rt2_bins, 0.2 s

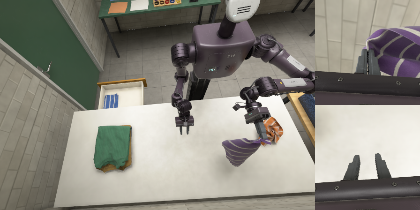R 429 -222 1045, 50 0 -87, 0 -100 0, 30. L 553 90 1324, 100 1 -9, -9 -9 -99, 2. Base. Camera 704 -331 2014, -45 -5 -89, 5 100 -9

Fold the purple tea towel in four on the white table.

0 128 128 128 128 128 128 186 127 123 134 142 124 126 253 128 128 128
